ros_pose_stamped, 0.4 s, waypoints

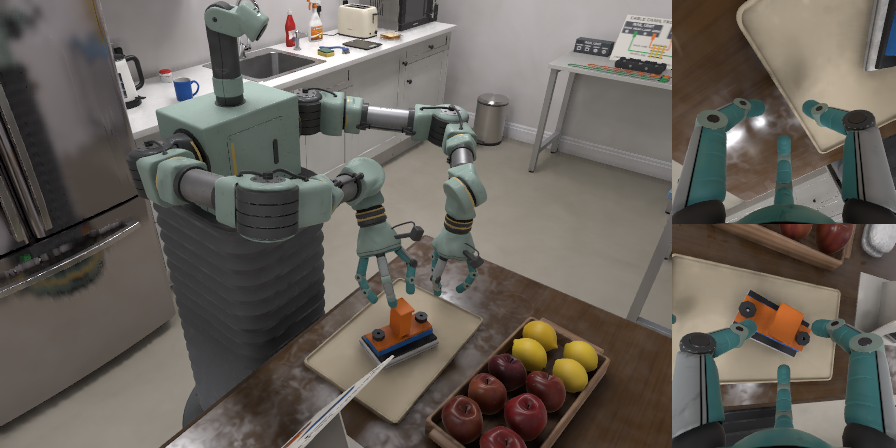R 496 -14 129, 49 -19 -85, -35 -94 0, 71, tips 0 -43 147, 38 22 146, -38 22 146. L 517 180 43, 0 -13 -99, 0 -99 13, 50, tips 0 32 147, 29 -17 146, -29 -17 146. Base. Camera 910 -665 798, -55 63 -55, 76 65 -1
right_pose: {position: {x: 0.4961, y: -0.0143, z: 0.1289}, orientation: {x: 0.946, y: -0.172, z: 0.269, w: 0.050}}
right_gripper: {position: 0.0707}
right_thumb: {thumb_x: 0.0000, thumb_y: -0.0430, thumb_z: 0.1466}
right_index: {index_x: 0.0375, index_y: 0.0219, index_z: 0.1465}
right_middle: {middle_x: -0.0379, middle_y: 0.0216, middle_z: 0.1464}
left_pose: {position: {x: 0.5173, y: 0.1796, z: 0.0425}, orientation: {x: 0.998, y: 0.000, z: 0.002, w: 0.064}}
left_gripper: {position: 0.0498}
left_thumb: {thumb_x: 0.0000, thumb_y: 0.0325, thumb_z: 0.1466}
left_index: {index_x: 0.0286, index_y: -0.0166, index_z: 0.1464}
left_middle: {middle_x: -0.0288, middle_y: -0.0166, middle_z: 0.1464}
base: {forward: 0.0000, left: 0.0000, turn_left: 0.000}

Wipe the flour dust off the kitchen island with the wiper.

right_pose: {position: {x: 0.5162, y: -0.0235, z: 0.0975}, orientation: {x: 0.946, y: -0.173, z: 0.270, w: 0.048}}
right_gripper: {position: 0.0582}
right_thumb: {thumb_x: 0.0000, thumb_y: -0.0355, thumb_z: 0.1466}
right_index: {index_x: 0.0317, index_y: 0.0184, index_z: 0.1465}
right_middle: {middle_x: -0.0321, middle_y: 0.0187, middle_z: 0.1465}
left_pose: {position: {x: 0.5169, y: 0.1775, z: 0.0217}, orientation: {x: 0.998, y: 0.001, z: 0.002, w: 0.064}}
left_gripper: {position: 0.0501}
left_thumb: {thumb_x: 0.0000, thumb_y: 0.0328, thumb_z: 0.1460}
left_index: {index_x: 0.0279, index_y: -0.0165, index_z: 0.1469}
left_middle: {middle_x: -0.0290, middle_y: -0.0159, middle_z: 0.1463}
base: {forward: -0.0001, left: -0.0001, turn_left: 0.000}
